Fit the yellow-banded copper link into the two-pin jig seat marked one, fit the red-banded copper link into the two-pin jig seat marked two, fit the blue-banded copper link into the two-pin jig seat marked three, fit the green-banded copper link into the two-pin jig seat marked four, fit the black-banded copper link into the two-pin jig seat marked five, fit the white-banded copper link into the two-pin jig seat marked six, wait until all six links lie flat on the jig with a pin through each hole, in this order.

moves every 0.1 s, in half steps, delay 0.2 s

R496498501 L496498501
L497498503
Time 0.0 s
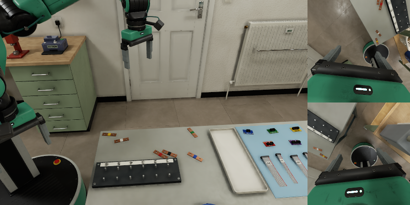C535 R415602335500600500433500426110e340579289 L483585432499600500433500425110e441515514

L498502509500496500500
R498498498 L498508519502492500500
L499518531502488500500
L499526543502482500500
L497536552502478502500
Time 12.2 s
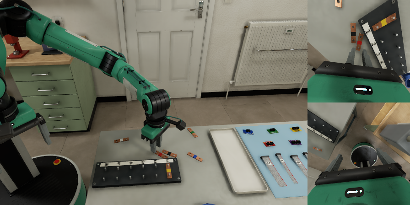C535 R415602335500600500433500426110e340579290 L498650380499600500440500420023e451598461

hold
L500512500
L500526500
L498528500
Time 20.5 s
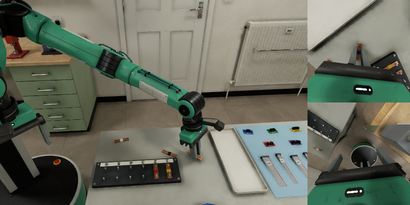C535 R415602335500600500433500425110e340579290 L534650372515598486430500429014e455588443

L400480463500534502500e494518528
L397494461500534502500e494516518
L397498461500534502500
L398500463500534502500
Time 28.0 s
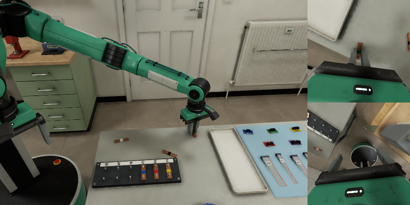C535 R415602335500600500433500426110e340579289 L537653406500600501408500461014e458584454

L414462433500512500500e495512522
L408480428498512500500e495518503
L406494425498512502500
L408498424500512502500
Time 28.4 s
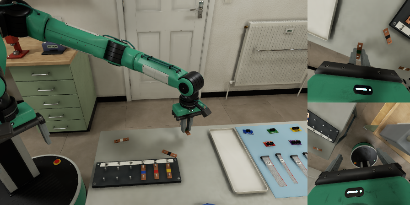C535 R415602335500600500433500426110e340579289 L524644395501600501405501468014e457586461

L406500425500512502500
L406498425500512500500
L406498426500512500500
L406498426500512500500
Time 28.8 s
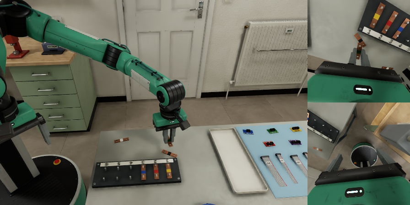C535 R415602335500600500433500425110e340579290 L505644380500600500403500476014e455590458

L408500426500510500500e490514455
L410502428500512500500
L423508437498512502500
L438514450498512502500
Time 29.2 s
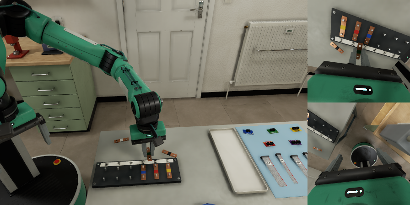C535 R415602335500600500433500425110e340579290 L486644364500600501401501484014e453594450

L461516470500510500500
L478514484500510498500
L491508496
L496502501500504500500
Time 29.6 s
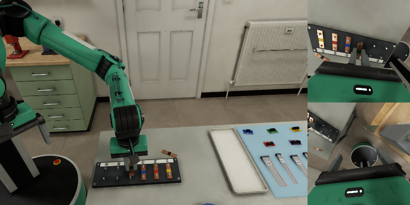C535 R415602335500600500433500425110e340579290 L476647355500600500400500492014e451596445

hold
hold
hold
hold
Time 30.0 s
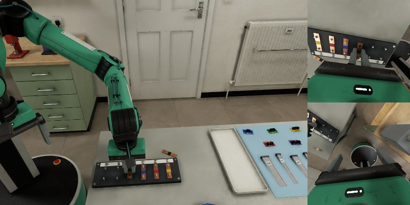C535 R415602335500600500433500426110e340579290 L475648355500600500400500495014e450597445

hold
L500498502
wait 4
L498502498500498500500
L498504498
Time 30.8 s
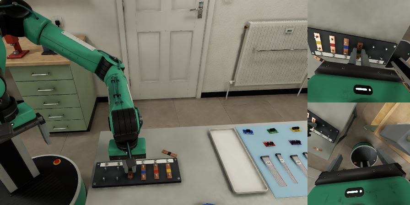C535 R415602335500600500433500426110e340579290 L475648355500600500400500495014e450597445

L496506501
L496506501
L498510500
L498512500
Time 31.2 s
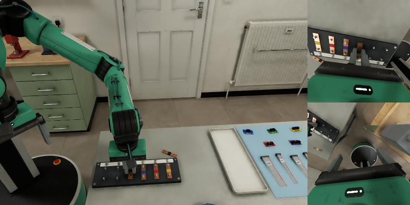C535 R415602335500600500433500425110e340579290 L475650355500600500400500494014e450597445

L498512500
L498506500
hold
hold
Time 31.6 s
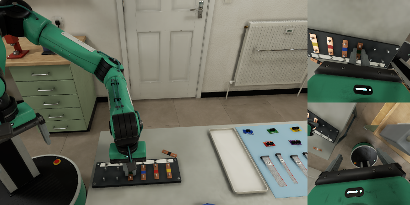C535 R415602335500600500433500425110e340579290 L475652355500600500400500494014e450598445

L498498500500500500515
L498498500500500500512
hold
hold
hold
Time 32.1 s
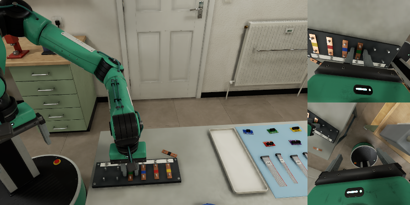C535 R415602335500600500433500425110e340579290 L476652355500600500400500494026e450598445

hold
L500476502500510500504
L508456508500520500500
L535454527500524500500
L563468545500526500540
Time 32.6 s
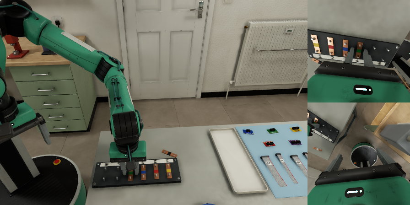C535 R415602335500600500433500425110e340579290 L476648355499600500400499501030e451596445

L580480556500524500540
L584490557500524498531
L582496558500524498500
L582500558500526500500
